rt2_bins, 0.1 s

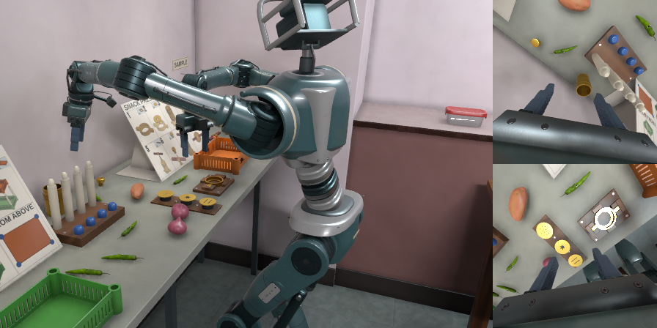R 348 79 167, 0 -1 -100, -32 -95 1, 66. L 611 308 209, 15 11 -98, -62 78 -1, 76. Base. Camera -433 1170 642, 45 -82 -36, -87 -49 3

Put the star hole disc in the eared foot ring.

0 128 140 112 127 129 124 103 135 143 114 130 125 139 80 128 128 128
